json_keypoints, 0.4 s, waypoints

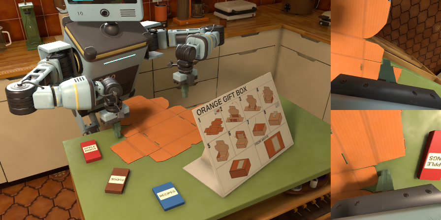R 412 -189 24, 0 1 -100, 0 -100 -1, 0. L 402 194 65, -1 0 -100, -1 100 0, 0. Base. Camera 1363 -688 762, -67 53 -51, 63 77 -2
{"right": {"points": [411.5, -189.8, 143.6, 411.7, -178.9, 23.7, 411.8, -198.9, 23.5]}, "left": {"points": [403.1, 194.9, 185.2, 402.1, 204.4, 65.2, 402.3, 184.4, 65.3]}, "base": [0.0, 0.0, 0.000]}

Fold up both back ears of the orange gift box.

{"right": {"points": [412.6, -190.0, 129.2, 412.7, -179.0, 9.3, 412.8, -199.3, 9.1]}, "left": {"points": [409.2, 203.7, 127.8, 408.3, 213.5, 7.8, 408.6, 193.4, 7.8]}, "base": [-0.1, 0.2, 0.000]}
